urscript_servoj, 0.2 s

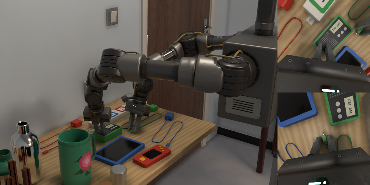R joints 83 4 -109 70 -50 5 -103, 574 28 19, 5 34 -94, 99 -15 0, 24. L joints 93 18 -126 67 -38 19 82, 659 162 46, 12 -29 -95, -92 -39 0, 14. Torso joints 723. Base. Camera -283 1347 811, 49 -79 -36, -85 -53 0
servoj([1.4453, 0.0622, -1.9092, 1.2245, -0.8644, 0.0788, -1.7921]) # right
rq_move(201) # right
servoj([1.6152, 0.3073, -2.2066, 1.1771, -0.6695, 0.3270, 1.4334]) # left
rq_move(222) # left
set_torso([0.723])
set_base([0.000, 0.000, 0.0000])

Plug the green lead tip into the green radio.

servoj([1.4452, 0.0554, -1.9113, 1.2053, -0.8655, 0.0913, -1.7990]) # right
servoj([1.5936, 0.2959, -2.2131, 1.1473, -0.6643, 0.3366, 1.4261]) # left
set_torso([0.722])
set_base([0.000, 0.000, 0.0001])
